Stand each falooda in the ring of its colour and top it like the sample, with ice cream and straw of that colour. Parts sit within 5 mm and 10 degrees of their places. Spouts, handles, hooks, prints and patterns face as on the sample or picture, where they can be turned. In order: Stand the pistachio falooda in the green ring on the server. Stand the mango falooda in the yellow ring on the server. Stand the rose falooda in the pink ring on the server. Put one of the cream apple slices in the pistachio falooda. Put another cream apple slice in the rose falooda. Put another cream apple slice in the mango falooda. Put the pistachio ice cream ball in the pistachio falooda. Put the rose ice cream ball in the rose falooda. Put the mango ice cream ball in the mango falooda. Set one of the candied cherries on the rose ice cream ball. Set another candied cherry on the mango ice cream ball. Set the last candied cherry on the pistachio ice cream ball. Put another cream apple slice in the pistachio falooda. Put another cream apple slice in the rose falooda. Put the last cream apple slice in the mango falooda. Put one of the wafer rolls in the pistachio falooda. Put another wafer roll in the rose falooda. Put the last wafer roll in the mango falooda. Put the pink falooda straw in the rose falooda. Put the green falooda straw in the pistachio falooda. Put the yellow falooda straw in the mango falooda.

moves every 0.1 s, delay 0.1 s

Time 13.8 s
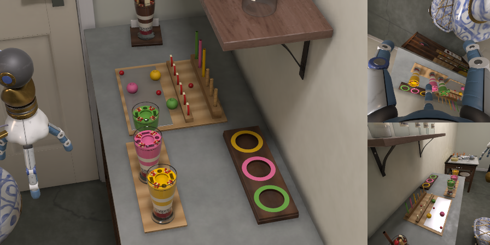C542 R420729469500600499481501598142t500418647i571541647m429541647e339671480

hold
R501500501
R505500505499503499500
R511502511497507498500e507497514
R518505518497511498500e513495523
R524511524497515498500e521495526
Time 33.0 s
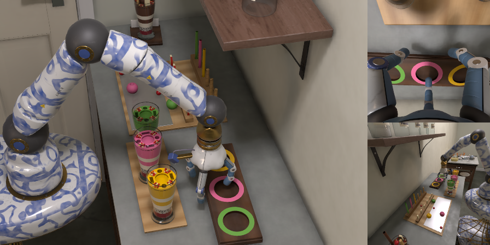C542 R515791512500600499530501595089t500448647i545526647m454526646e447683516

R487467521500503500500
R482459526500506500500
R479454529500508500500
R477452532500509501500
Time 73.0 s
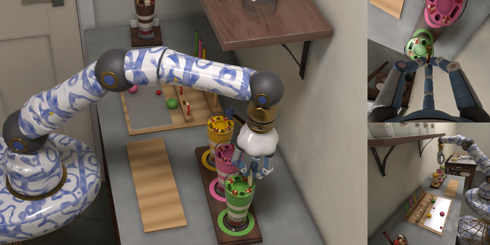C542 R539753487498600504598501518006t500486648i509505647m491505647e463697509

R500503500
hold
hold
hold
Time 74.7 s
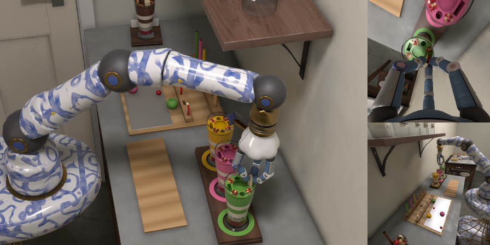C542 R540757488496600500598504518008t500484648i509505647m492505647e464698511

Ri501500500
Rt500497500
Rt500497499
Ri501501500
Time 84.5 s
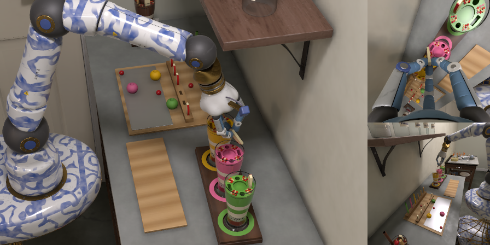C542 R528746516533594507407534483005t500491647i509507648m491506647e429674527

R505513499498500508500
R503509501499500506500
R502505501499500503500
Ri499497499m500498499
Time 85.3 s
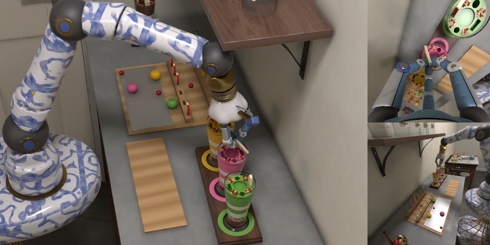C542 R531752513524597503404524484005t500491647i510507648m490505647e438678529

Rm503499498
hold
hold
R498495500501500496500
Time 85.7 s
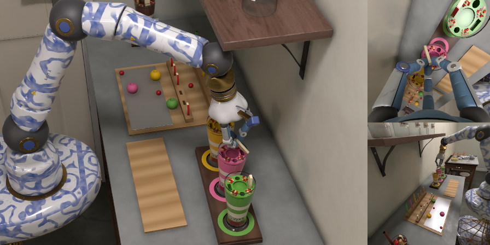C542 R531752513524597503404524484005t500491647i510506648m490503646e438678529

R496489500502500492500
R494486500502500491500
R493487503502499492500
R486489514502496495500
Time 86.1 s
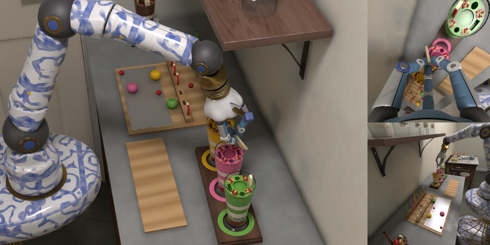C542 R530748514532594505407533485005t500490647i511505648m491504646e431674527

R478491525501491499500
R473494533499482504500
R471497536498474508500
R474501532497470509500
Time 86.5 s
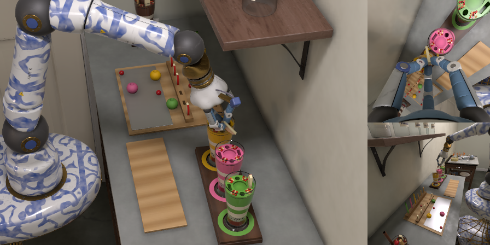C542 R521744524533594511411535471005t500490647i511505648m491504646e421671525

R477504528497469508500
R478507526496468507500
R478509526494468506500
R480511526493468505500
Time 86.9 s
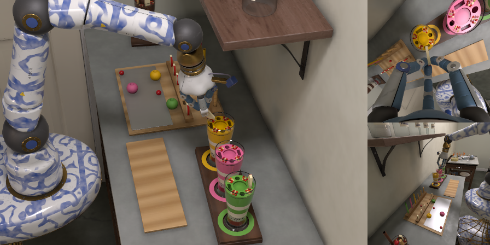C542 R510746537515597517430523432005t500490647i511505648m491504646e420671526

R481512526492468505500
R483512528491469504500
R485511530490470504500
R487511531489470504500
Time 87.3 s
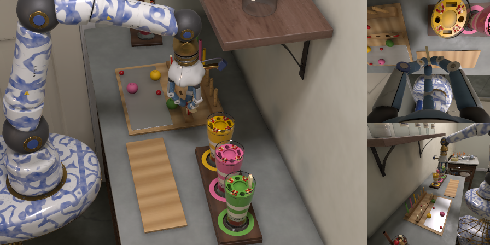C542 R501751548502600508469508405005t500490647i511505648m491504646e421672530

R490510531488470503500
R493510532488470502500
R495511533489470502500
R497512533489470501500
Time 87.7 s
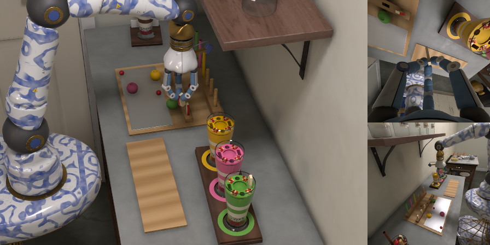C542 R497756562498599489515490402005t500490647i511505648m491504646e425674537

R499513533489470500500
R500514532489470499500
R501515531489470497500
R502517532490469496500
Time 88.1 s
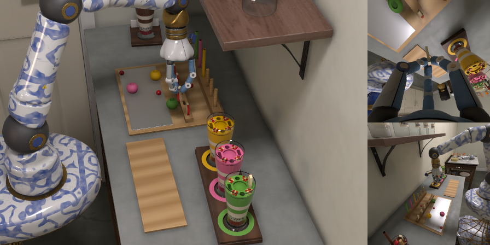C542 R496761576506596472557474422005t500490647i511505648m491504646e430678547

R502520533491470495500
R504524537493473495500
R506527539494477497500
R506525532496485500500
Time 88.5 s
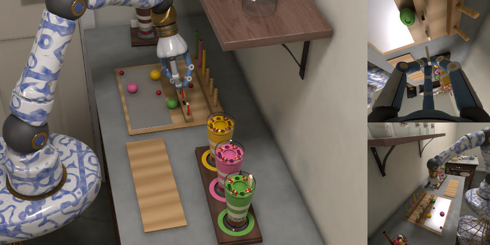C542 R498769589524591466580462454005t500490647i511505648m491504646e431683557

R504521521499493502500
R502519510
R501518503
R500512499
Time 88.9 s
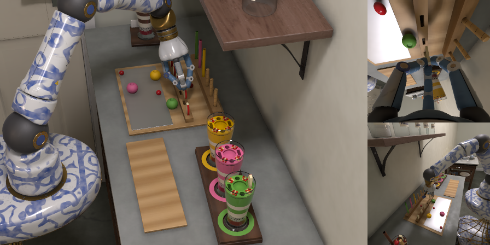C542 R500780602530589466588461473005t500490647i511505648m491504646e435690566

R500506499500500500500
hold
hold
hold
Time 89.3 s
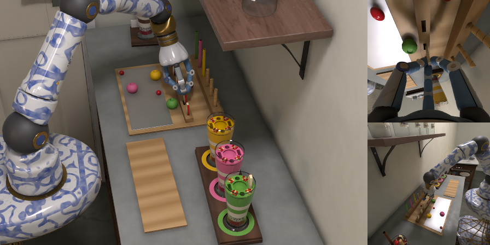C542 R500784602530589466588461473005t500490647i511505648m491504646e436691567

hold
hold
R500500500501502502500
R501499499503503503500
R501499499503504504500
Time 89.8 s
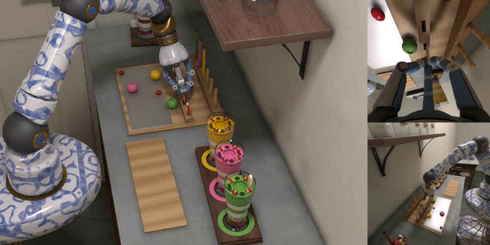C542 R500784602528590466588462471005t500490647i511505648m491504646e436691567

R500499499503504504500
R501499500503504504500
R501499499503504503500
R501500499502502502500
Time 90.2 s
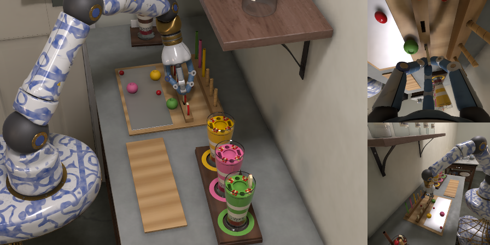C542 R500784601522592469588467466005t500490647i511505648m491504646e438691565

R500500499501501502500
R500499499501501501500
hold
hold
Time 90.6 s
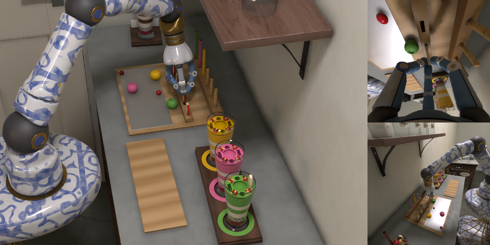C542 R500783601518594471588471462005t500490647i511505648m491504646e439691564

R500500500
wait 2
R500502500
R500504500
R500505500
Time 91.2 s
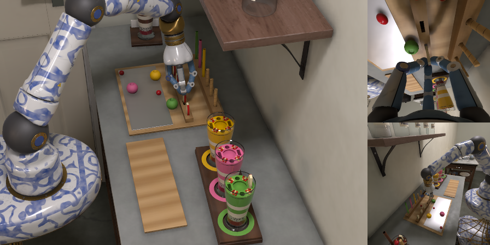C542 R500784601518594471588471461005t500490647i511505648m491504646e439691564

R499505500
R499504500
R500502500
hold
